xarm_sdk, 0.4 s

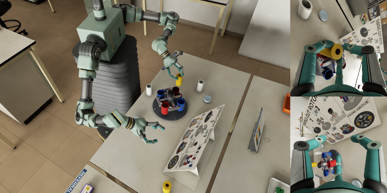R 505 -470 230, 78 25 -57, -54 -18 -82, 72, tips 0 -44 147, 38 22 146, -38 23 146. L 533 -17 220, 71 -34 -62, 56 -27 78, 35, tips 0 21 143, 25 -10 145, -26 -11 145. Base. Camera 644 -963 1159, -23 59 -78, 95 31 -4
right.set_servo_cartesian([504.9, -469.6, 230.3, -124.9, -0.2, -71.9])
right.set_gripper_position(432)
right.move_thumb(0.0, -43.8, 146.7)
right.move_index(38.3, 22.1, 146.5)
right.move_middle(-38.3, 22.5, 146.4)
left.set_servo_cartesian([532.7, -16.6, 219.9, 128.5, 0.0, 64.6])
left.set_gripper_position(209)
left.move_thumb(0.0, 21.3, 143.4)
left.move_index(25.0, -10.2, 145.4)
left.move_middle(-26.0, -10.9, 145.4)
base.move(0.0, 0.0, 0.0)

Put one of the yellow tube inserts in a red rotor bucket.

right.set_servo_cartesian([505.0, -469.7, 230.2, -124.9, -0.2, -71.9])
right.set_gripper_position(433)
right.move_thumb(0.0, -43.4, 146.8)
right.move_index(38.1, 22.1, 146.6)
right.move_middle(-38.0, 22.3, 146.3)
left.set_servo_cartesian([522.0, -47.6, 204.5, 128.7, 0.0, 63.3])
left.set_gripper_position(122)
left.move_thumb(0.0, 21.4, 143.3)
left.move_index(13.4, -8.1, 141.7)
left.move_middle(-15.8, -9.1, 141.7)
base.move(-0.1, 0.2, 0.0)
